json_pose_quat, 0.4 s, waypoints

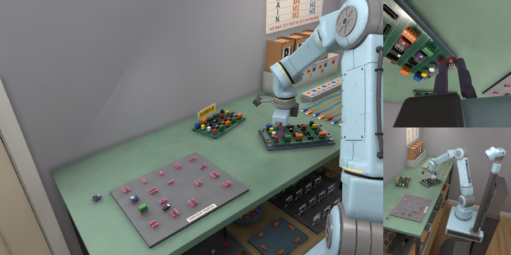R 454 -240 82, 0 -1 -100, -50 86 0, 16. Base. Camera -110 469 577, 75 -47 -47, -57 -82 -8
{"arm": {"position": [0.454, -0.240, 0.082], "rotation": [0.002, 0.260, -0.966, 0.002], "gripper": 0.016}, "base": [0.000, 0.000, 0.000]}

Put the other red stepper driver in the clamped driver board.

{"arm": {"position": [0.448, -0.299, 0.081], "rotation": [0.003, -0.032, -0.999, 0.006], "gripper": 0.000}}
